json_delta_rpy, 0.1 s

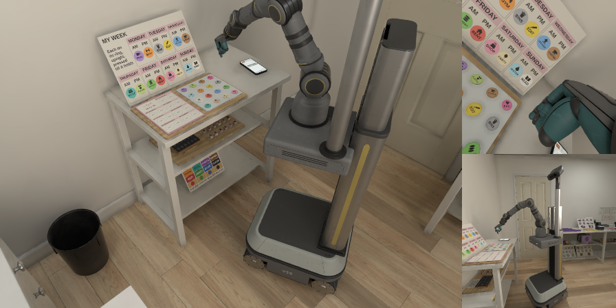R 509 -211 144, 0 -1 -100, 88 -48 1, 0, tips 18 37 67, 15 39 104, 6 37 62. Base. Camera -86 1085 877, 29 -67 -68, -92 -39 -1

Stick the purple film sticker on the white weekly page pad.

{"arm": {"position": {"x": 1.8, "y": 19.9, "z": 8.6}, "rotation": {"roll": 0.1, "pitch": 0.0, "yaw": 0.5}}}
